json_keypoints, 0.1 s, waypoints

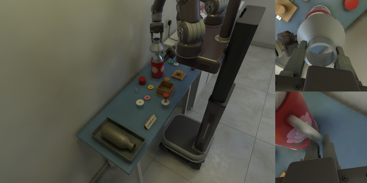R 396 -176 97, 50 49 -71, 70 -71 0, 11. L 397 -69 348, 0 0 -100, 86 52 0, 53. Base. Camera -191 932 982, 45 -55 -71, -82 -57 -8
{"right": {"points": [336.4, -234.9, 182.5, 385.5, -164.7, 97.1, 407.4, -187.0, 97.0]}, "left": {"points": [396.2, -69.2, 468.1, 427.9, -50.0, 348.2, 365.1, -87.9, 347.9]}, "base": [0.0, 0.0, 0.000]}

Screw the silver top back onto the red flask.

{"right": {"points": [335.3, -234.3, 183.3, 388.7, -168.7, 97.6, 402.8, -182.9, 97.9]}, "left": {"points": [396.0, -78.4, 409.8, 423.5, -62.8, 289.8, 368.9, -95.3, 289.9]}, "base": [0.1, 0.0, 0.000]}
